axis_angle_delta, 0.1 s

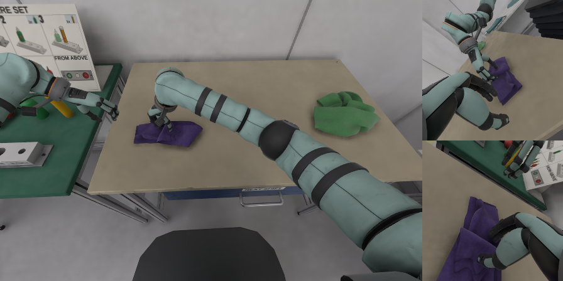R 507 138 166, -9 -15 -98, 52 84 -18, 33, tips 12 17 104, 18 62 105, 4 62 106. L 513 311 217, 1 -14 -99, -7 99 -14, 37, tips 13 -15 104, 18 -64 105, 3 -64 105. Base. Head -3 49. Camera 140 -2 629, 55 -3 -83, -5 -100 1

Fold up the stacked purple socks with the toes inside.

right position: 0.1 -0.3 1.6; thumb: 0.0 0.0 0.0; index: 0.0 0.0 0.0; middle: 0.0 0.0 0.0
left position: 0.0 0.0 0.0; gripper: 3.6; thumb: 0.0 0.0 0.0; index: -0.1 0.0 0.0; middle: 0.0 0.0 0.0
head: -0.1 0.2
